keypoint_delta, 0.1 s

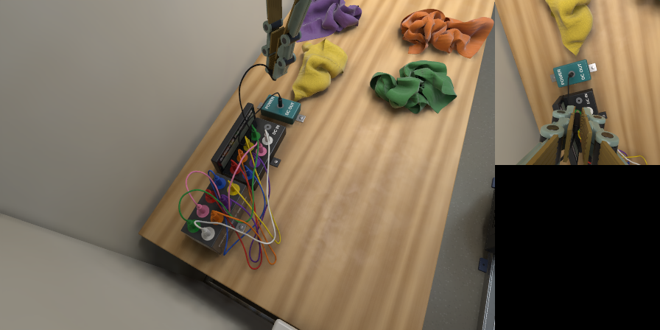R 5 391 449, -17 99 -3, 62 8 -78, 10. Base. Camera 615, -13 87 48, 99 14 0

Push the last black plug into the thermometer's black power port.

R500516522462484452447481465 B500500500
